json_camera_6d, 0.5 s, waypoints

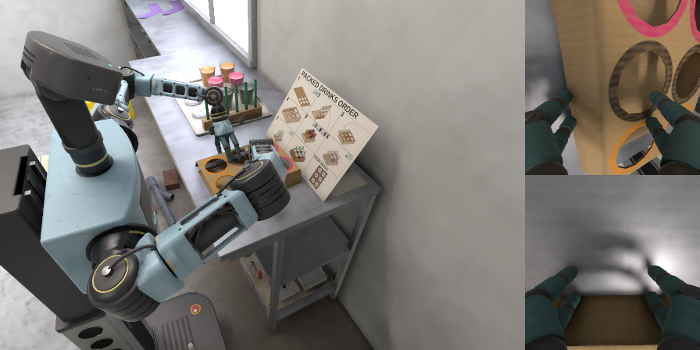R -7 88 1039, -2 71 71, -88 32 -34, 84, tips 18 -50 132, 19 50 131, -19 51 131, -19 -50 131. L -122 -72 1164, 21 93 31, 41 21 -89, 91, tips 19 52 131, 19 -55 130, -19 -55 130, -19 52 131. Base. Camera 1698, 1 -71 -70
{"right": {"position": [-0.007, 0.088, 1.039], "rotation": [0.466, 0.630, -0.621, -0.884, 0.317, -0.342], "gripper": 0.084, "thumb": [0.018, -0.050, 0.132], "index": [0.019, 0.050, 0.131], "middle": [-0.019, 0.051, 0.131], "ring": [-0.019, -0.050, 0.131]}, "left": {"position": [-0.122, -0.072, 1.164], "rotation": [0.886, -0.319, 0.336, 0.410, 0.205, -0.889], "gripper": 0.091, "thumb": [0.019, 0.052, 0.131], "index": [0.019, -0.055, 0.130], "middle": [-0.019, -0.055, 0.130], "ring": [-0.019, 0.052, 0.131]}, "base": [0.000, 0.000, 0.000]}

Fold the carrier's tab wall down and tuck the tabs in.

{"right": {"position": [-0.008, 0.088, 1.042], "rotation": [0.464, 0.631, -0.621, -0.886, 0.317, -0.339], "gripper": 0.084, "thumb": [0.018, -0.050, 0.132], "index": [0.019, 0.050, 0.131], "middle": [-0.019, 0.048, 0.132], "ring": [-0.019, -0.050, 0.132]}, "left": {"position": [-0.114, -0.067, 1.149], "rotation": [0.885, -0.319, 0.339, 0.404, 0.164, -0.900], "gripper": 0.074, "thumb": [0.019, 0.052, 0.131], "index": [0.019, -0.045, 0.132], "middle": [-0.019, -0.045, 0.132], "ring": [-0.019, 0.053, 0.131]}, "base": [0.000, 0.000, 0.000]}
